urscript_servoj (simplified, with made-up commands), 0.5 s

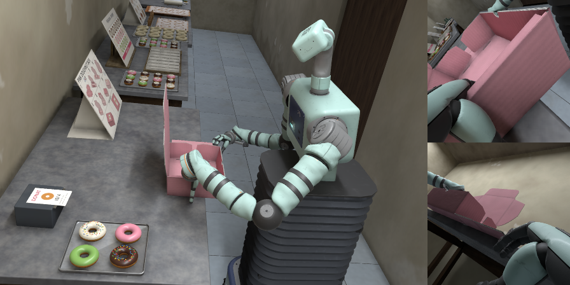R joints -6 11 37 84 148 -109 -54, 323 -341 747, 46 72 -52, 48 29 83, 46, tips 12 10 104, 18 68 105, 3 69 105. L joints 46 37 -34 96 105 -95 -19, 471 100 814, 1 3 -100, 5 100 3, 81, tips 13 10 103, 18 -93 101, 3 -95 103. Torso joints 214. Base. Camera 612 1311 1676, -14 -87 -47, -99 9 13
right: servoj([-0.1074, 0.1967, 0.6515, 1.4630, 2.5901, -1.9084, -0.9339])
right: rq_move(109)
right: set_thumb([0.012, 0.010, 0.104])
right: set_index([0.018, 0.068, 0.105])
right: set_middle([0.003, 0.069, 0.105])
left: servoj([0.7968, 0.6383, -0.5854, 1.6701, 1.8356, -1.6573, -0.3253])
left: rq_move(0)
left: set_thumb([0.013, 0.010, 0.103])
left: set_index([0.018, -0.093, 0.101])
left: set_middle([0.003, -0.095, 0.103])
set_torso([0.214])
set_base([0.000, 0.000, 0.0000])

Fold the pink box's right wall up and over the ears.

right: servoj([-0.0271, 0.1382, 0.5624, 1.4740, 2.4913, -1.8781, -0.9560])
right: set_thumb([0.012, 0.009, 0.105])
right: set_middle([0.003, 0.068, 0.105])
left: servoj([0.7967, 0.6382, -0.5924, 1.6657, 1.8270, -1.6618, -0.3238])
left: rq_move(16)
left: set_thumb([0.013, 0.011, 0.103])
left: set_index([0.018, -0.089, 0.105])
left: set_middle([0.004, -0.085, 0.105])
set_base([0.000, 0.000, 0.0001])
